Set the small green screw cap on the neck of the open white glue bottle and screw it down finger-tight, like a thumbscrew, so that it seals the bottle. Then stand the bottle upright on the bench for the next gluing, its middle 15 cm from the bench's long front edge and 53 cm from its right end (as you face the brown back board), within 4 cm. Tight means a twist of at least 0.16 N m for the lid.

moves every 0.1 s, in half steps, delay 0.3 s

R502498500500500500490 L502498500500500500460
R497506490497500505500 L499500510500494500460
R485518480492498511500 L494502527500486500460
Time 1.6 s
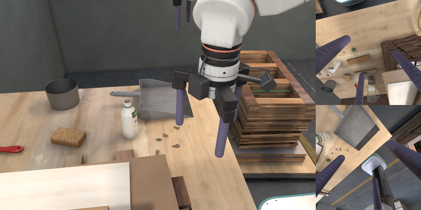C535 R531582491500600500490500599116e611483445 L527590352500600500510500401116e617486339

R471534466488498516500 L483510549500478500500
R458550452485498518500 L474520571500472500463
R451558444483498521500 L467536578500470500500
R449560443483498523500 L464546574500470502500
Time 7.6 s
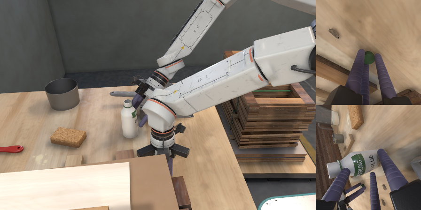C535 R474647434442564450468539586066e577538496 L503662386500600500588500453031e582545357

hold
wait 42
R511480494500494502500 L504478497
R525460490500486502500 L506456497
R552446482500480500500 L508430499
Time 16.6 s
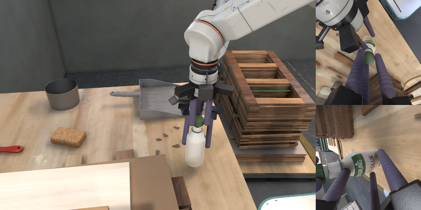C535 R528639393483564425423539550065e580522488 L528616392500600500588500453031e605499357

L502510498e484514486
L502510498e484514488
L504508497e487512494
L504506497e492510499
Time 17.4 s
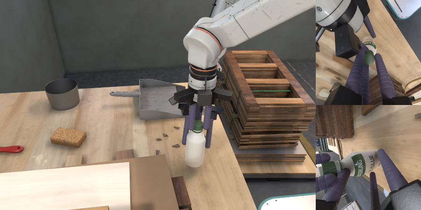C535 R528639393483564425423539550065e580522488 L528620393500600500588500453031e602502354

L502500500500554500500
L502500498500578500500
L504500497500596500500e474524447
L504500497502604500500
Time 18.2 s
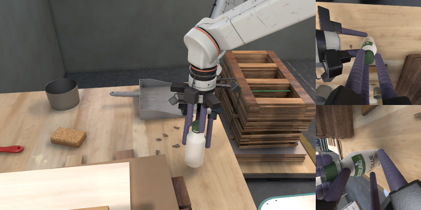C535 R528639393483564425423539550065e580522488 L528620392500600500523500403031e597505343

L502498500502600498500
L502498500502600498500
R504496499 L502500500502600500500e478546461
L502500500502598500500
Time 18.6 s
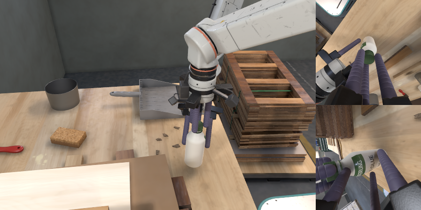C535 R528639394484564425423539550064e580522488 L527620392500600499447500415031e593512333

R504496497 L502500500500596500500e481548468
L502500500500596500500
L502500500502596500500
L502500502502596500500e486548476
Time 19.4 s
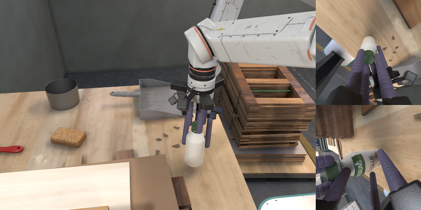C535 R528639394484565425423539550064e580522488 L527621392500600499411500546031e587528319

L504500501502590500500e490546487
L504500501502592498500
L504500501502592498500e491546493
L504500501500586498500
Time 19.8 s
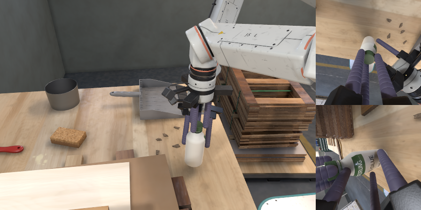C535 R528639394484564425423539550064e580522488 L527621392499600499461501592030e585536315

L504500501500580498500e493542497
L504498501502568498500
L504500501502554498500
L504500501500542500500
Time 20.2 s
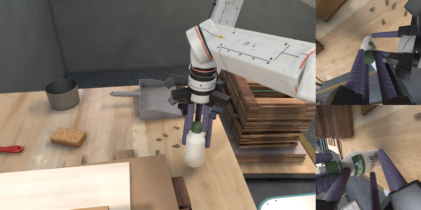C535 R528639394484564425423539550064e580522488 L527621392499600499527501596031e584544312

L504500501500532500500
L504500501500520500500
L504498501500510500500
hold
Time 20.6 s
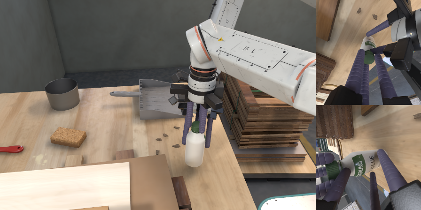C535 R528639393483564425423538551064e580522488 L527621392499600500560501580031e583549311

hold
L502500500502502500524
hold
L502498500500502500500
hold
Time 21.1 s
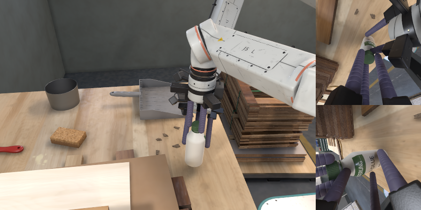C535 R528639394483564425423539551064e580522489 L528621393499600499565501576030e583549311

hold
hold
R502500500 L504494497
R502508500 L504484497e500504500
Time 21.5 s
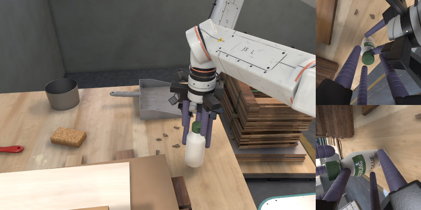C535 R528639393484564425422538550064e580522488 L527621393500600500565501576055e583550312

R504516499 L507472495
R504520499 L513464490
R502520500 L518462487
R504518499 L524470482
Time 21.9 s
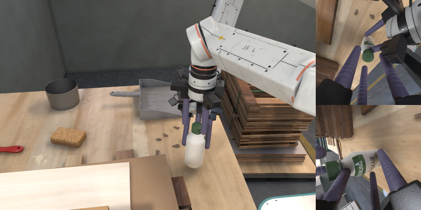C535 R528641393484564425422538550064e580523488 L528619393500600500565500576055e583549311

R504512497 L521478481
R502508498 L518486487
R502504500 L511492492
hold
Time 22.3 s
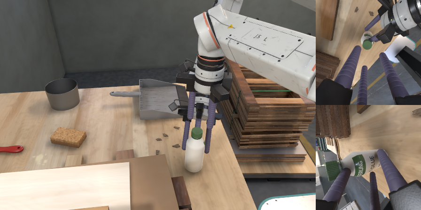C535 R528646394484564425422538550064e578528489 L531612390499600500565501576055e585545307

hold
hold
L504500497
R502500500500500500536
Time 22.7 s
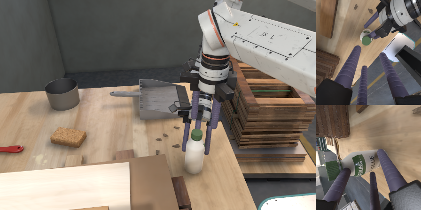C535 R528647393484564425422538550064e578529490 L533611388499600500565501576055e586543305

hold
hold
hold
hold
hold
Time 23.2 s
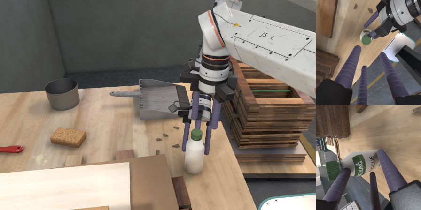C535 R528647393484564425422539550066e578529490 L533611388500600500565501576055e586543305

R504496501 L504496497
R507486517 L513496490
R509476537 L523498478
R515458560 L537498466e516508459
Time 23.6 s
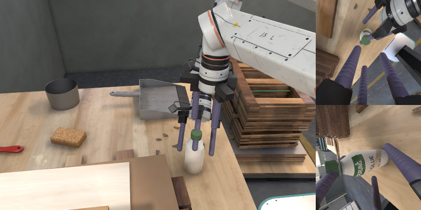C535 R528647393484564425422539550100e578530490 L533611388500600500565500576055e586543305

R522446578 L546498457
R521440576 L548498455
R518444566e542442510 L543498459
R511458547e530456500 L530500471
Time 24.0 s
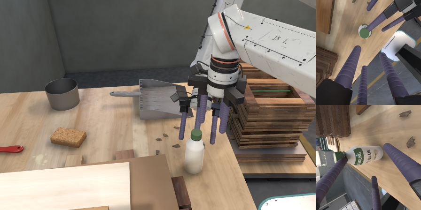C535 R530640404483564425422538550100e582524495 L539611383499600500565501576055e589543300

R506474527 L519500481
R504488514
L504498497
hold
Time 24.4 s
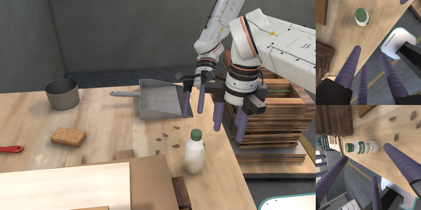C535 R533630417483564425422538550100e593512500 L547611375499600500565501576055e594543290

hold
hold
hold
hold
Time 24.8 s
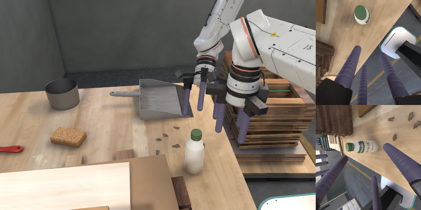C535 R533629418484564425422539550100e594511500 L547611375500600500565500576055e595543289

hold
hold
hold
hold
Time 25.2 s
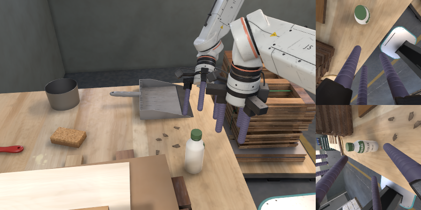C535 R533629418484564425422539550100e594511500 L547611375500600500565500576055e595543289

hold
hold
hold
hold
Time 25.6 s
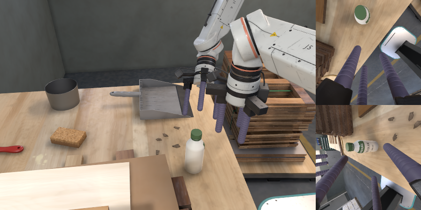C535 R533629418484564425422539550100e594511500 L547611375500600500565500576055e595543289

done
